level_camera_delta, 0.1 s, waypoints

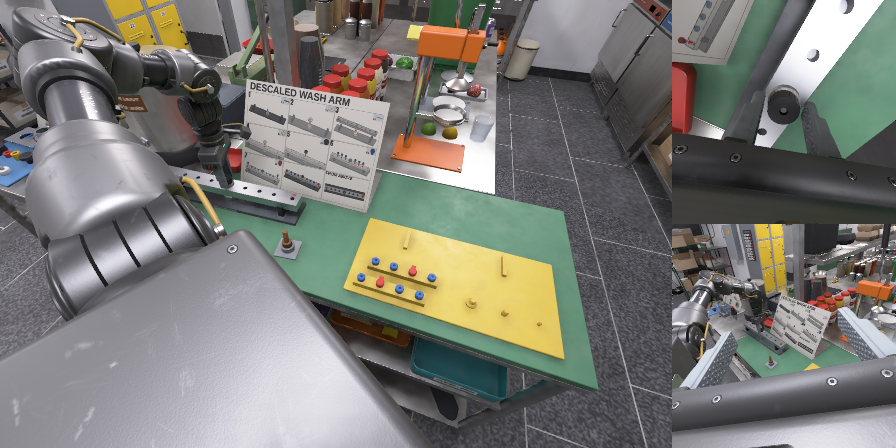R 203 50 108, -47 10 87, 86 -15 48, 110. L -311 543 648, 0 100 0, 1 0 -100, 41. Base. Head 50 49. Camera 631, 0 75 66, 100 0 0

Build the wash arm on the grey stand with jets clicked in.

R500500499 L500499500500423500500 B501500501 E496498
